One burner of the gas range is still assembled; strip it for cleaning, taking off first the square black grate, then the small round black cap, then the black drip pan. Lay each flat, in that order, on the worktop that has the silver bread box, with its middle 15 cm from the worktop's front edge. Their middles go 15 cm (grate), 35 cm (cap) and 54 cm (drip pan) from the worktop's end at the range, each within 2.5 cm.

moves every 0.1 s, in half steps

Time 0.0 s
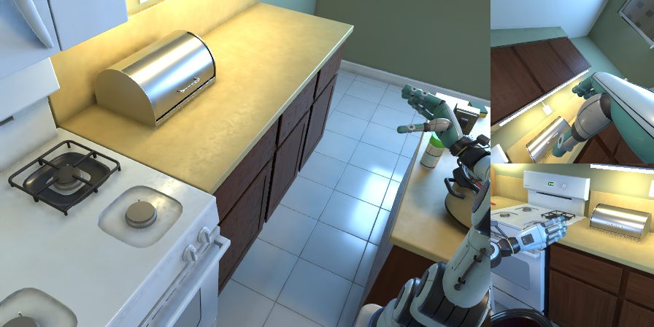C541 R624645484404501530527458587114t518487647i525624648m505625649r485625645l467623622e619613360

hold
R486498501499498496500t500502500i500499500m500499500r500498500l500499501
R464496503500494492500t500506502i500497501m500498500r500495500l500497502
R431492504501488485500t500503501m500497500r500497500l500498501
R402488505501482479500t500505501i500497501m500499500r500496500l500497502
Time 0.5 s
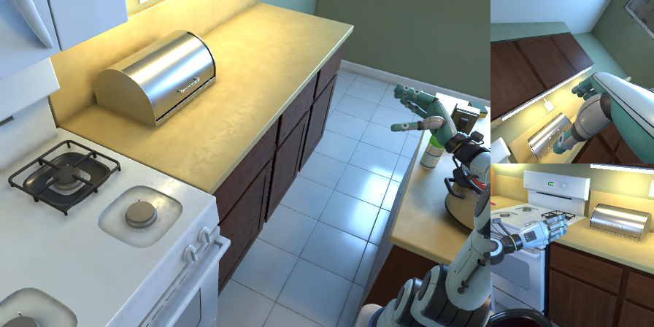C541 R617645484403506526521457588112t518491648i525622649m505622649r485621645l467619624e620613358

R380484506502478473500t500512502i500493501m500498500r500496500l500497501
R366484505501476471500t500502500i500498500m500497500r500497500l500498501
R357486505501476469500t500501499i500498499m500495500r500495500
R355490506501476471500i500498499m500495500l500501500
R355494506503478470500t500502499m500495500r500495500l500498501
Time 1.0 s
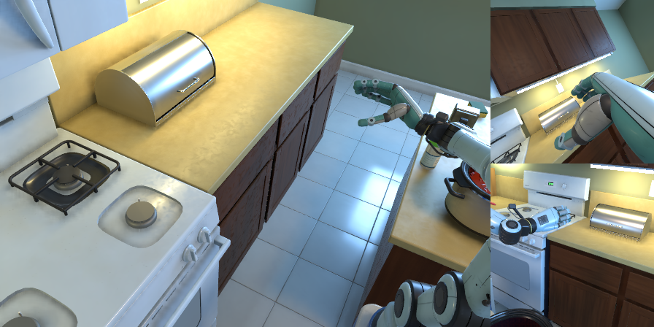C541 R589643485404525509496455589100t518497648i525615649m505617649r485614645l467618625e625613353

R355498506506478472500t500504500i500495500m500495500r500495500l500497502
R355500504506478472500t500505500i500495500m500495500r500495500l500496502
R355506504506478474500t500505500i500495500m500495500r500495500l500496502
R355508504506478474500t500504500i500495500m500495500r500495500l500495502
R353510504507480476500t500504500i500495500m500495500r500495500
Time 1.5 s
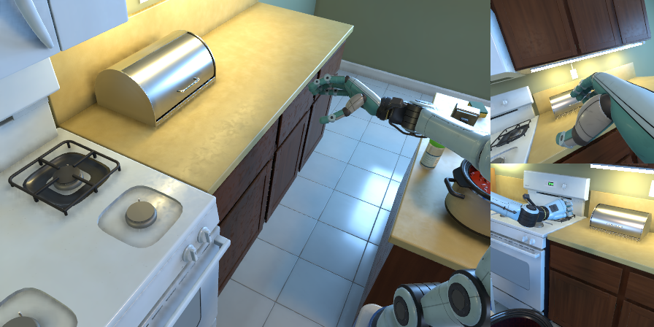C541 R559645485410544495473454585086t518504648i525607649m505609649r485606645l467610628e633611359

R353512502509482477500t500504500i500495500m500495500r500495500l500495502
R354516502511484479500t500504500i500495500m500495500r500495500l500493501
R354518500511486479500t500504500i500495500m500495500r500495500l500493501
R354520498513486478500t500504500i500495500m500495500r500495500l500495500
R354520498514486480500t500504500i500495500m500495500r500495500l500496500
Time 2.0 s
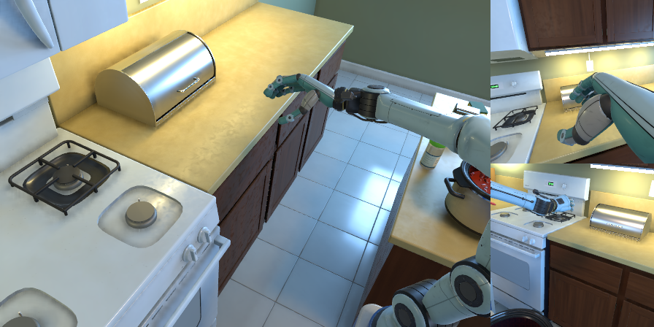C541 R529649485420558489456454577072t518510648i525599649m505601649r485598645l467601630e634610372

R355522498514486480500t500504500i500495500m500495500r500495500l500495500
R355524498514488482500t500507500i500495500m500495500r500495500l500496500
R355524496515492484500t500505500i500495500m500495500r500495500l500496500
R355526494518494488500t500506500i500495500m500495500r500495500l500496500
R356528491520494487500i500495500m500495500r500495500l500496500
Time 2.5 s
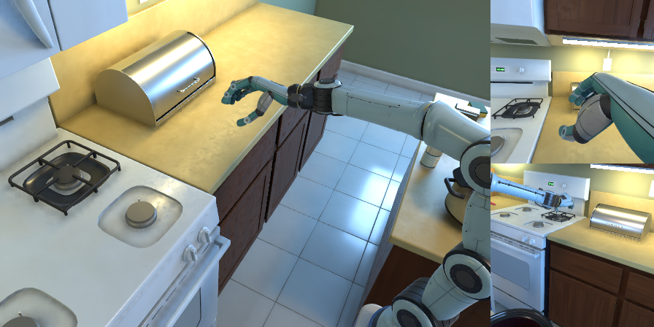C541 R500654484428569490444452568056t518518648i525591649m505593649r485590645l467594630e625610387

R356530491520494489500t500507500i500495500m500495500r500495500l500496500
R356532491520494489500t500504500i500495500m500495500r500496500l500495500
R356534489520496489500t500504500i500495500m500495500r500495500l500495500
R357536489520498491500t500504500i500495500m500495500l500495500
R357536487521498493500t500504500i500495500m500495500r500496500l500496500
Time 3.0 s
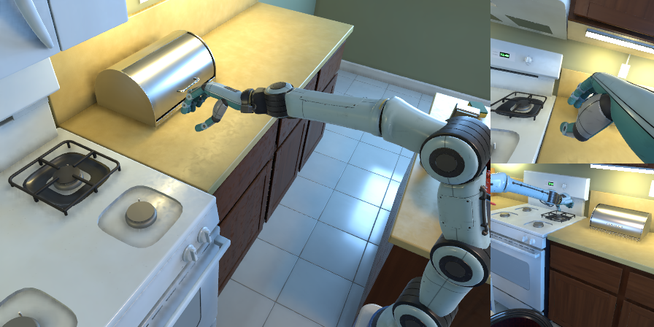C541 R471661482435576497438448559041t518525648i525583649m505585649r485583645l467586630e610613398

R359538486521500495500t500505500m500495500l500497500
R359540485523500494500t500505500i500496500m500495500r500497500l500497500
R360542484523500494500t500505500l500497500e403542532
R360544484524500496500t500505500i500497500m500497500r500497500l500497500e400552528
R360546484522500497500t500507498i500496499e399566524
